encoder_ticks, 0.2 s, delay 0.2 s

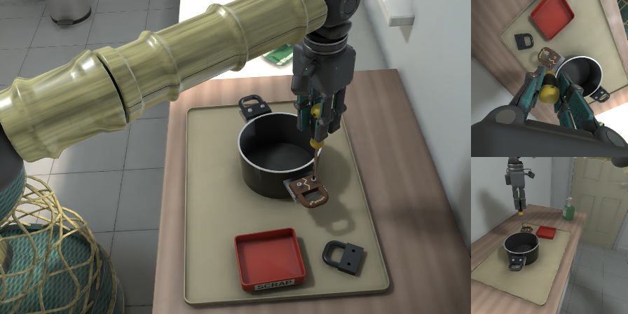R joints 125 18 63 71 125 89 -5, 862 -45 236, 1 -1 -100, -75 66 -1, 27. Torso joints 435. Camera 845 -688 836, -13 67 -73, 99 14 -5
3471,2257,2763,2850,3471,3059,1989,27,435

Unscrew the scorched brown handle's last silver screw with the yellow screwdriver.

3429,2273,2840,2849,3416,3098,1447,17,434
